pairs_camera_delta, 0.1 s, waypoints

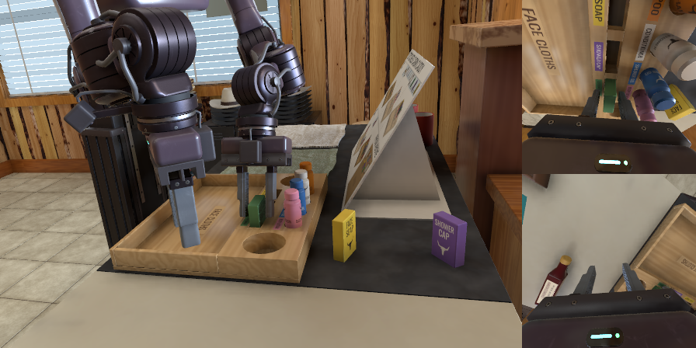R -90 61 492, 9 94 33, -33 -28 90, 49. L -7 60 692, 0 100 0, 96 0 -28, 34. Base. Camera 341, -9 -94 -33

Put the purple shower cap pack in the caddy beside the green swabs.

R: position x=+0 y=+0 z=+0 | L: position x=-3 y=-28 z=-10 rotation rx=-0.1 ry=-0.2 rz=+0.4 | base forward=+0 left=+0 turn_left=+0.0
